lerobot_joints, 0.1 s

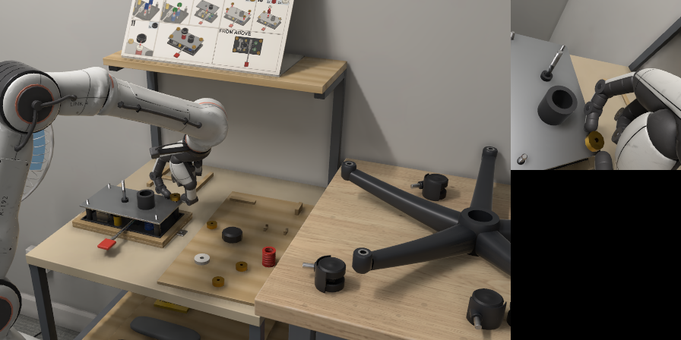R joints 20 16 101 26 70 -115, 618 -45 58, 2 4 -100, 59 80 5, 5, tips 9 47 154, 40 82 156, 9 64 96, -14 59 86, -31 58 77. Torso joints 342. Base. Camera -494 -785 785, 81 39 -44, 43 -90 1
{"j1.pos": 19.7, "j2.pos": 15.9, "j3.pos": 100.8, "j4.pos": 26.0, "j5.pos": 69.9, "j6.pos": -115.0, "grip.pos": 4, "thumb_x.pos": 8.8, "thumb_y.pos": 46.6, "thumb_z.pos": 154.1, "index_x.pos": 40.3, "index_y.pos": 82.3, "index_z.pos": 156.1, "middle_x.pos": 9.2, "middle_y.pos": 63.6, "middle_z.pos": 96.0, "ring_x.pos": -14.1, "ring_y.pos": 58.9, "ring_z.pos": 85.6, "little_x.pos": -30.8, "little_y.pos": 57.6, "little_z.pos": 77.3, "t1.pos": 342.2, "forward.pos": 0.0, "left.pos": 0.0, "turn_left.pos": 0.0}

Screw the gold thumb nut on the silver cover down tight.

{"j1.pos": 19.7, "j2.pos": 15.8, "j3.pos": 100.8, "j4.pos": 26.0, "j5.pos": 69.9, "j6.pos": -115.0, "grip.pos": 0, "thumb_x.pos": 13.8, "thumb_y.pos": 54.6, "thumb_z.pos": 153.1, "index_x.pos": 35.3, "index_y.pos": 75.3, "index_z.pos": 154.1, "middle_x.pos": 9.2, "middle_y.pos": 63.5, "middle_z.pos": 96.9, "ring_x.pos": -14.2, "ring_y.pos": 58.2, "ring_z.pos": 86.5, "little_x.pos": -30.0, "little_y.pos": 57.0, "little_z.pos": 78.4, "t1.pos": 342.2, "forward.pos": 0.0, "left.pos": -0.1, "turn_left.pos": 0.0}
